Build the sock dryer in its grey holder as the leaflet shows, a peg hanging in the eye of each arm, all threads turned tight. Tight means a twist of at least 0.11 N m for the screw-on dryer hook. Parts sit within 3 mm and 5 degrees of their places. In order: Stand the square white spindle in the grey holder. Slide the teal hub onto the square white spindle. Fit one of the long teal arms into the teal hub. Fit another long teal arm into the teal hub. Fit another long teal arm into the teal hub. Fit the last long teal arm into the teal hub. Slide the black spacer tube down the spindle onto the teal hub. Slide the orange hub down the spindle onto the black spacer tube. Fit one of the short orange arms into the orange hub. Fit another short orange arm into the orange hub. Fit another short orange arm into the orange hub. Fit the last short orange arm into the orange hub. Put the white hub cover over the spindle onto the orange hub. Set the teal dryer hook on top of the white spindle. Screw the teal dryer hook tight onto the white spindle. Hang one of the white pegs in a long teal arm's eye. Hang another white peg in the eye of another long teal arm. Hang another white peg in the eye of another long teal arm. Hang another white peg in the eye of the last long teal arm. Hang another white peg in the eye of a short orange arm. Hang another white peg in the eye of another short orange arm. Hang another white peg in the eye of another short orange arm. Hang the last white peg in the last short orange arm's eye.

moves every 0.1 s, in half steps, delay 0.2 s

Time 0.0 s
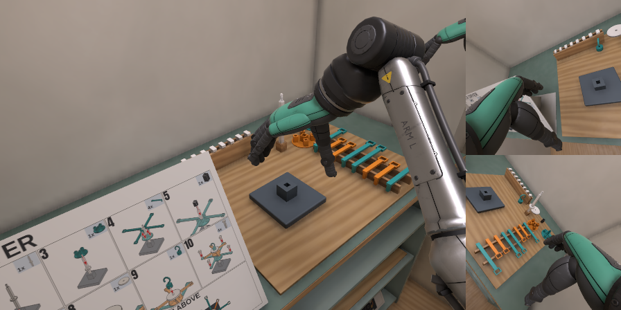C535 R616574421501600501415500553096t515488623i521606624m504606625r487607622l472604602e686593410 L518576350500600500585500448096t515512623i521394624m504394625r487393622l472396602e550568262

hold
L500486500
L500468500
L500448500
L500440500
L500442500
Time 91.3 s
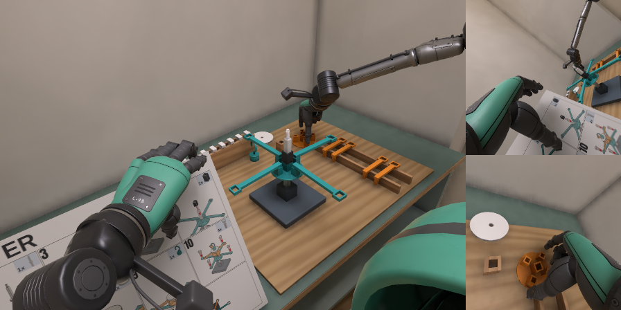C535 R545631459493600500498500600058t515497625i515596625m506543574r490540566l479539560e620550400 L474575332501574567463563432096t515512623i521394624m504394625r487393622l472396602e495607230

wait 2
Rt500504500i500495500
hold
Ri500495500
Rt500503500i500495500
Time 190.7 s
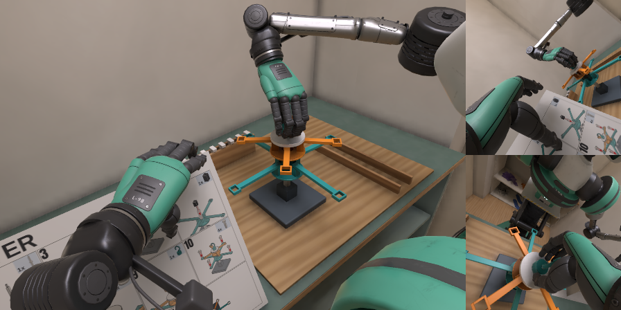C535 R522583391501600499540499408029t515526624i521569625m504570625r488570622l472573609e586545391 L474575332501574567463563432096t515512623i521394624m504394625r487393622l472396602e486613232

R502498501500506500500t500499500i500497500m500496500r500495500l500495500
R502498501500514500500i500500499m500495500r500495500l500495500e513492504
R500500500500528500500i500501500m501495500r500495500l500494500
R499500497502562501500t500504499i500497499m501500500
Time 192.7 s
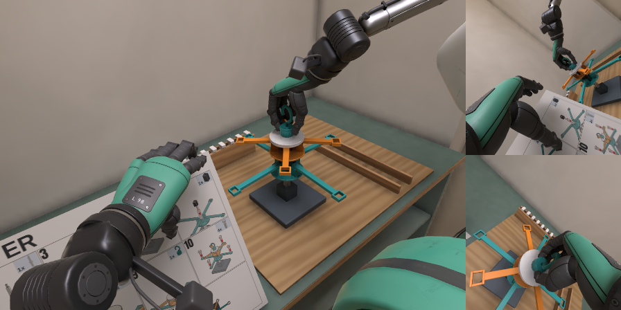C535 R521584391500600498447502585022t514528624i521566625m504564625r488560622l472562609e617515383 L474575332501574567463563432096t515512623i521394624m504394625r487393622l472396602e486613232

R500498500503626497500e389502467
R500498500503626499500
R502498501501624498500
R504498501501624498500
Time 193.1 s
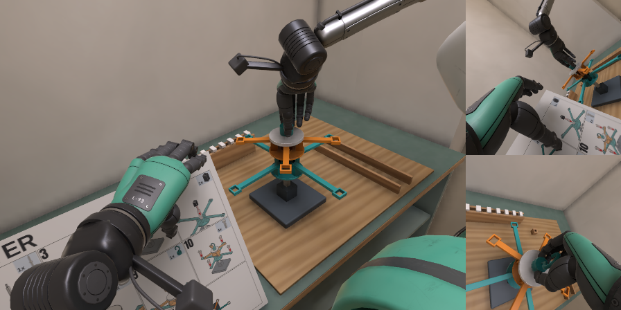C535 R521584392499600499541501591022t514528624i521566625m504564625r488560622l472562609e596516378 L474575332501574567463563432096t515512623i521394624m504394625r487393622l472396602e486613232

R504498501501626498500t504516496i499488497
R503496499501618498500
R503496499501576498500
R503496499501532498500
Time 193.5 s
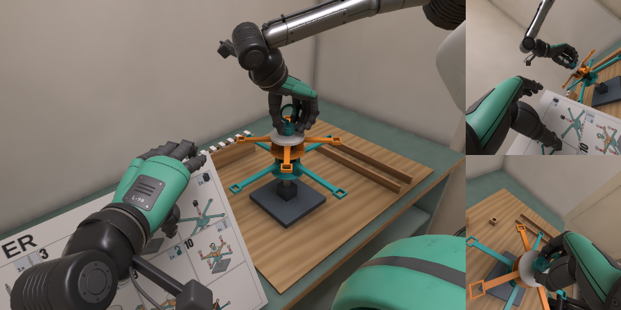C535 R521584392499600499591501540022t515528624i521567626m504564625r488560622l472562609e581523375 L474575332501574567463563431096t515512623i521394624m504394625r487393622l472396602e486613232

hold
hold
hold
R500498500
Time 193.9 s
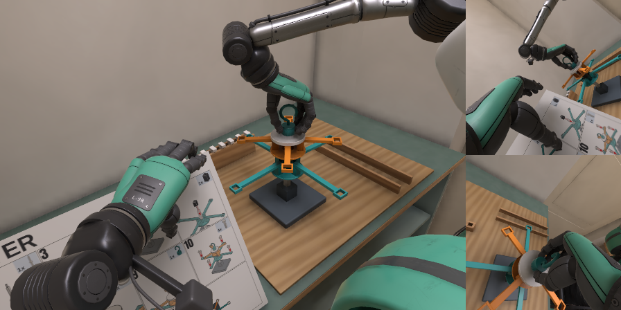C535 R522583392500600500596500527022t515528624i521567626m504564625r488560622l472562609e579525375 L474575332501574567463563432096t515512623i521394624m504394625r487393622l472396602e486613232

hold
R502496501
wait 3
Rt501508498i500494498m500498499
R502496501500498500500t499500500i500499500m500499500
R502496501500494500500t500499500i500501500m500501500r500501500l500501500
R500498500500482500500t500499500i500502500m500502500r500502500l500502500
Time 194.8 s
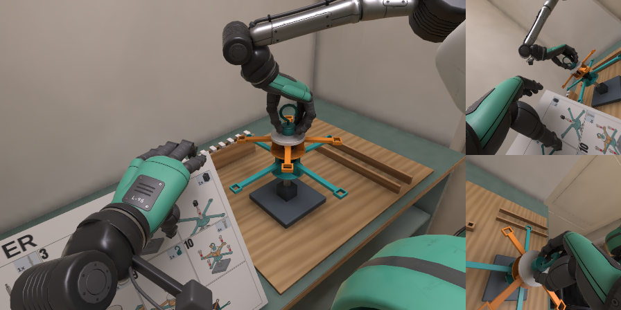C535 R522583392500600500596500528023t515527624i521567626m504564625r488560622l472562609e579525375 L474575332501574567463563432096t515512623i521394624m504394625r487393622l472396602e486613232

R500500500500444500500t501499500i500502500m500503500r500503500l500503500e523476499
R498500499500404500500t500498500i500503500m500503500r500504500l500504500
R499498497500380500500t500494500i500505500m500507500r500511500l500510500
R499500497500374500500i500504500r500511500l501510500e583468524
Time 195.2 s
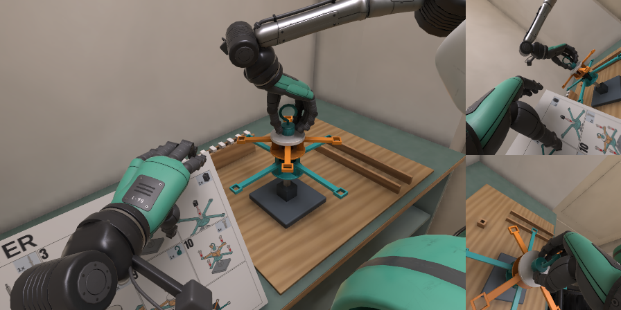C535 R521583392500600499580500559028t516525624i521570626m504567626r488562622l472565609e584521375 L474575332501574567463563432096t515512623i521394624m504394625r487393622l472396602e486613232

R499500497500374500500t500497500i500502500l500509500
R499500497500374500500
R499500497497374501500l500501500e609512547
R501500498497374501500
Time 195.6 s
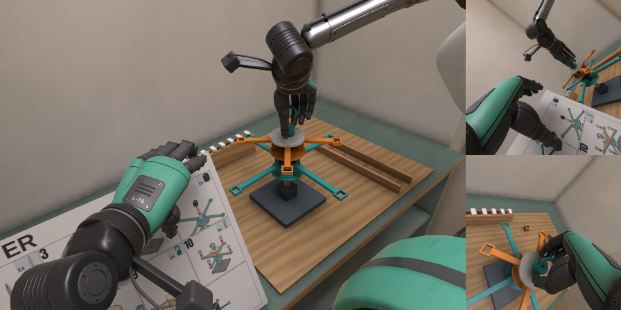C535 R521583392501600500506500600038t515521624i521573626m504573626r488573622l472575610e601517382 L474575332501574567463563432096t515512623i521394624m504394625r487393622l472396602e486613232

R501498496499374502500e606544548
R503500497499376502500
R503500499499382504500
R502500501497388503500e556570534
